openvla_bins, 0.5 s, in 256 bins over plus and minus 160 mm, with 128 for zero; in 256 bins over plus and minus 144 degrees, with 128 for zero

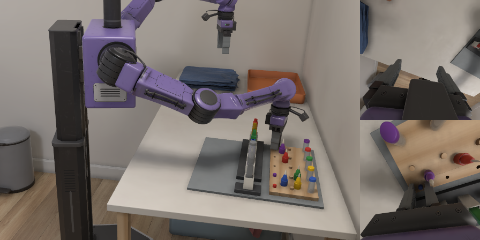R 351 90 1572, -4 92 38, -38 34 -86, 26. L 182 -305 1815, -4 92 38, 11 38 -92, 94. Base. Camera 1506, 4 -92 -38

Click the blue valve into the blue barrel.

127 127 128 128 128 128 1 128 128 128 128 128 128 255 128 128 128
